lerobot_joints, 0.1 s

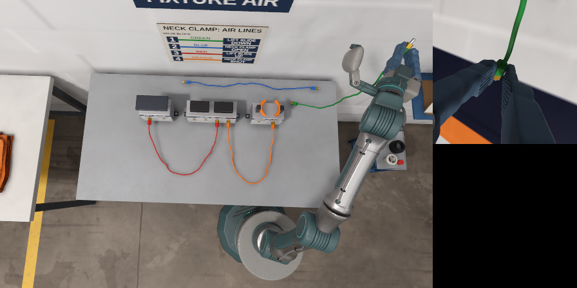R joints 37 13 47 -15 41 13, 550 -440 643, 68 -71 -18, 72 69 0, 14. Torso joints 17. Base. Camera 365 172 1310, 16 -6 -99, -33 -94 0
{"j1.pos": 36.7, "j2.pos": 13.1, "j3.pos": 47.0, "j4.pos": -14.6, "j5.pos": 41.4, "j6.pos": 12.7, "grip.pos": 16, "t1.pos": 17.2, "forward.pos": 0.0, "left.pos": 0.0, "turn_left.pos": 0.0}

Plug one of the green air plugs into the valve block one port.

{"j1.pos": 36.6, "j2.pos": 12.9, "j3.pos": 45.2, "j4.pos": -15.5, "j5.pos": 39.7, "j6.pos": 13.2, "grip.pos": 0, "t1.pos": 17.2, "forward.pos": 0.0, "left.pos": 0.0, "turn_left.pos": 0.0}
